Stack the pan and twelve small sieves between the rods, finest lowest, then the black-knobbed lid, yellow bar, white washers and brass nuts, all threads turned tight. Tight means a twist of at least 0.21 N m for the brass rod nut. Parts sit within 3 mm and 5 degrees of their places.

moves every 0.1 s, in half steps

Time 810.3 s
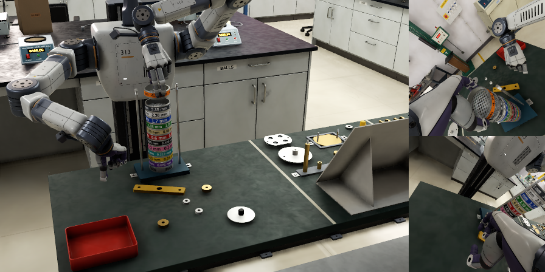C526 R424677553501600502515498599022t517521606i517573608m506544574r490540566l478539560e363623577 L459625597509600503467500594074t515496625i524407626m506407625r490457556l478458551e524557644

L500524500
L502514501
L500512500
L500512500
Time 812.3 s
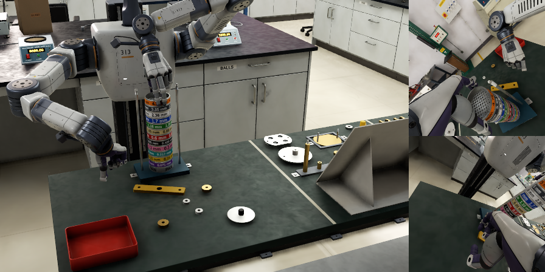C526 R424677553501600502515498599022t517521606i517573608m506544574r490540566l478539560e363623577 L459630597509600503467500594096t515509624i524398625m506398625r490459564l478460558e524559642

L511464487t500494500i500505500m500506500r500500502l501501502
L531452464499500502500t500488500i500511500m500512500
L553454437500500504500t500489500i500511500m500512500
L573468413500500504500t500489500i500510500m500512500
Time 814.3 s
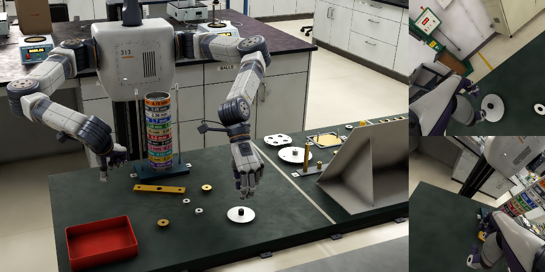C526 R424677553500600502515498599022t517521606i517573608m506544574r490540566l478539560e363623577 L522677529500600501469499595034t515477625i523429626m506429626r490460566l479461560e539607628

hold
hold
hold
L498516499
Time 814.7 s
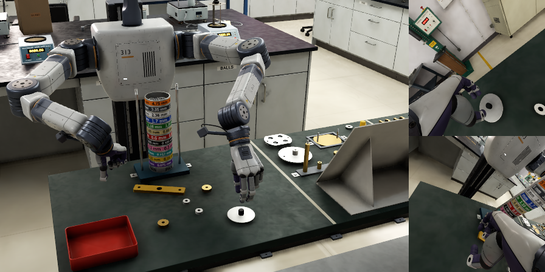C526 R424677553501600502515498599022t517521606i517573608m506544574r490540566l478539560e363623577 L522679529500600500469500595034t515477625i523429626m506429626r490460566l479461560e539607628

L496534498
L498550499
L499556497t500494500i500506500m500505500
L500548500
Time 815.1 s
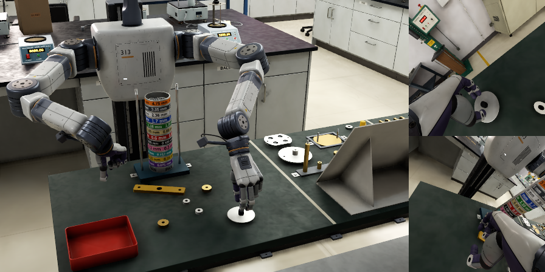C526 R424677553500600502515498599022t517521606i517573608m506544574r490540566l478539560e363623577 L522688528500600500469500595031t515476625i523430626m506430626r490460566l479461560e538613627

L500532500t500494500i500507500m500506500e494512495
L500516500t500495500i500507500m500506500
Lt500495500i500507500m500506500
Lt500495500i500507500m500506500
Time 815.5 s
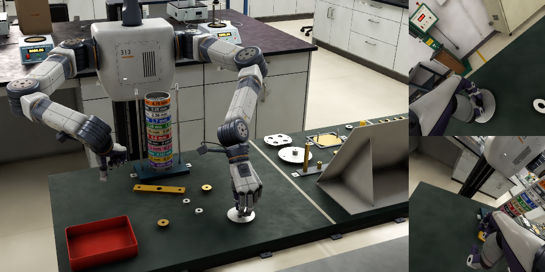C526 R424677553501600502515498599022t517521606i517573608m506544574r490540566l478539560e363623577 L522693528500600500469500595015t515469625i523439626m506438626r490460566l479461560e537615626

L500500500t500495500i500507500m500506500
Lt500495499i500507499m500506499
Li500504498m500502498
R502500501 L500496500t501488496i499505497m500504497r500500498l500500498
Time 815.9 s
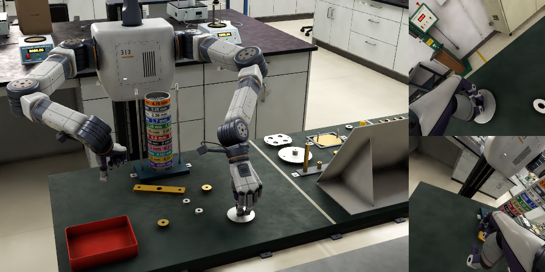C526 R424677553501600502515498599022t517521606i517573608m506544574r490540566l478539560e363623577 L522693528500600500469500595009t515467625i524445626m506442626r490460566l479461560e537615626

R510496503 L500476500t502482493i498506497m500507496r500500497l501500497
R525494508 L499450502t502482493i498507497
R556490518 L492418507i498509497m499509496r500500497l501499497
R588490530 L482394514t501484495r500500497e515438519
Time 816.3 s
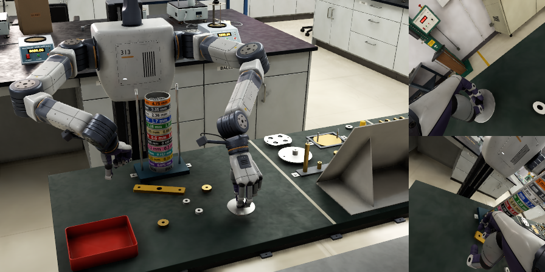C526 R430676555500600502515498599022t517521606i517573608m506544574r490540566l478539560e366623576 L521683529500600500469500595007t515464624i524444625m506441625r490460563l479461557e539610628

R615490538 L467382526l500500498e514424522
R625492541 L452386539m500509496r500500497l500500498e512424526
R609494536 L435392551e507426526
R581500526 L427402558502498501500t502484494i498507497r500499497l500499498
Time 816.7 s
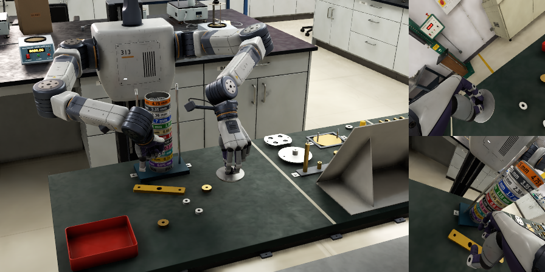C526 R454674563500600503515497599022t517521606i517573608m506544574r490540566l478539560e385623575 L512659536500600500469500595006t515464624i524445625m506441625r490460559l479460554e541594633

R544516515 L419408565
R515532505 L419414570
R502546501 L420418577r499499498l500499498e493438528
R500550500e505518503 L423422580e490438529
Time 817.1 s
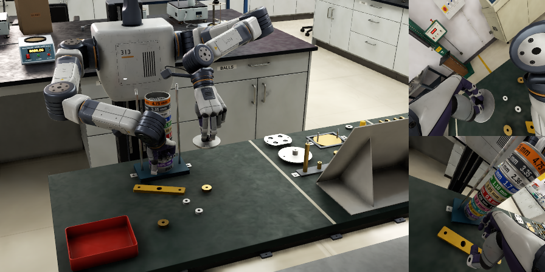C526 R460680565500600503515497599022t517521606i517573608m506544574r490540566l478539560e390626576 L495641551500600500468500595006t516464624i524445625m506441625r490459557l479459552e541581638

R500534500 L425424586e489442528
L427426589e487446527
L426428593e482444527
L427430591502498501500e479446525
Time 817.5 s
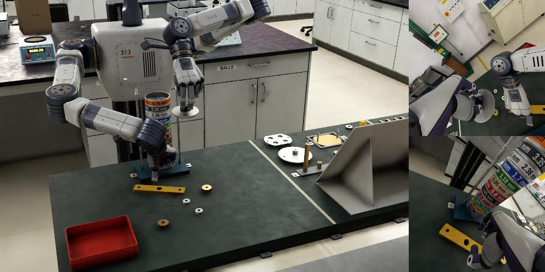C526 R460684565500600502515498599022t517521606i517573608m506544574r490540566l478539560e390627577 L480625570500600500468500595006t516464624i524445625m506441625r490458556l478459551e538569645

L427432594e474446525
L429440595e470448525
L432452589e469454523
L443468577e470464516
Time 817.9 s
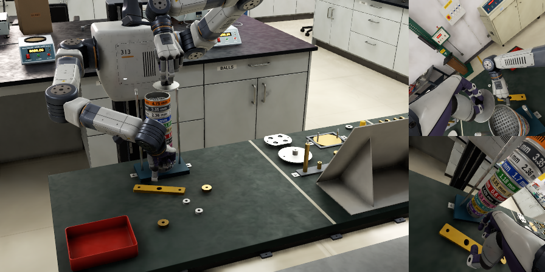C526 R460684565500600502515498599022t517521606i517573608m506544574r490540566l478539560e390627577 L465612589500600499467501594006t516464624i524445625m506441625r490458556l478459551e532558650

R500500500 L458492553
L476510531
L489512513
hold
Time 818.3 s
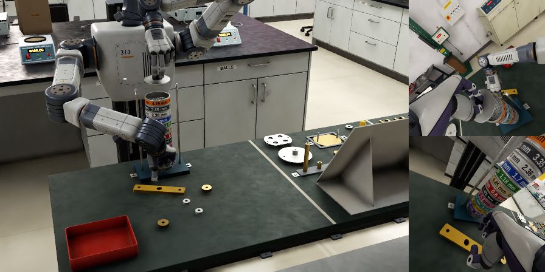C526 R460684565500600502515498599022t517521606i517573608m506544574r490540566l478539560e390627577 L459612597500600500467500594006t516464624i524445625m506441625r490458556l478459551e529555651

L498502499500500500500
L500500500
R500502500 L500504500
R500516500500498500500 L498520499
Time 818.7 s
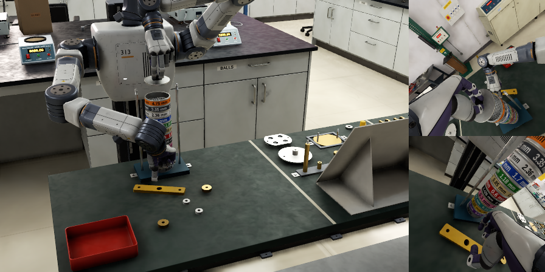C526 R460684565501600502515498599022t517521606i517573608m506544574r490540566l478539560e390628577 L459613597500600500467500594006t516464624i524445625m506441625r490458556l478459551e529555651

R503532499 L496538498
R503550499 L497544496
R500558500 L499542497
R500552500 L498530499
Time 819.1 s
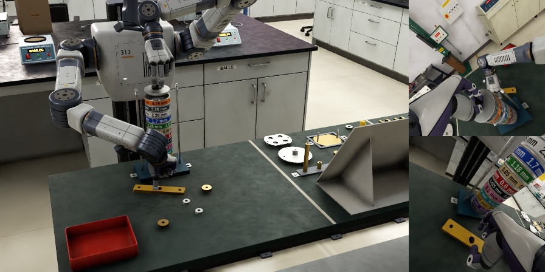C526 R460694565500600503514497599022t517521606i517573608m506544574r490540566l478539560e392633578 L459621596500600500467500594006t516464624i524445625m506441625r490458556l478459551e529558647

R500538500 L499520502
R500526500 L499514502
R500518500 L499512502t501485495i497509497m500510496r500499500
R500510500 L500508500
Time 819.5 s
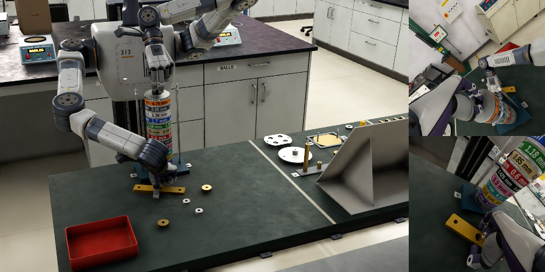C526 R460700565500600502514497599022t517521606i517573608m506544574r490540566l478539560e394636579 L459625597500600500467500594006t516464624i524445625m506441625r490458556l478459551e528559646

L500504500
hold
Ri499500500
Lt501488496i499506498m500507497
Lt500496499i500502499m500502499
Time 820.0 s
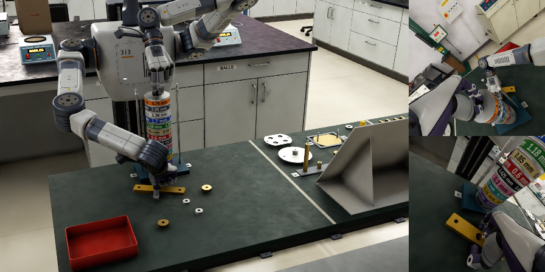C526 R460700565500600502514498599022t517521606i517573607m506544574r490540566l478539560e394636579 L459625597500600500467500594007t516465624i524445626m506442625r490457556l478459551e528559646

R500500500 Lt500501500i500499500m500499500
Rt500500501 Lt500503500i500497500m500497500
Lt500505500i500495500m500495500
Lt500513500i499484500m500487500r500500503l500500503
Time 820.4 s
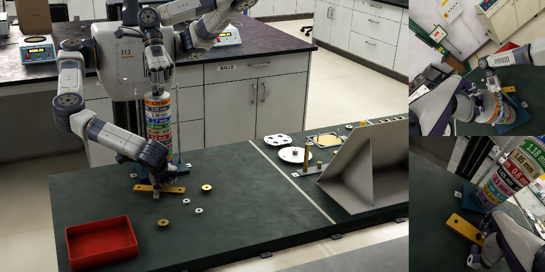C526 R460700565500600502514498599022t517521607i517573608m506544574r490540566l478539560e394636579 L459625597500600500467500594015t515469624i524441626m506437626r490457556l478459551e528559646

Lt500510500m500490500r500501504l500501503
Lt500506500i499491500r500502507l501502506
Lm500499500l500501504
Rt500499500 Lr500499503
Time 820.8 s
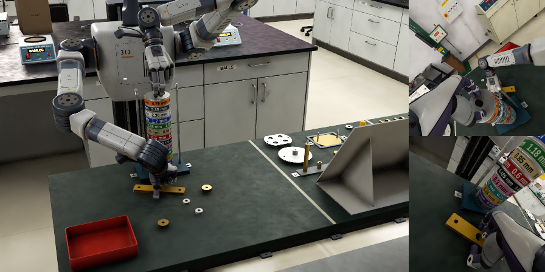C526 R460700565500600502514498599022t517521607i517573608m506544574r490540566l478539560e394636579 L459625597500600500467500594034t515478625i523429626m506428626r490459563l478460557e528559646

Rt501505500i501495500 Lr500500502l500500502
Lr500500502
Ri501495500
Rt500499500i499500500 Lr500501501l501500501
Rt499500499i500497499m500500499r500500499
Rt500504498i501494497m500500497r500500497l501501498
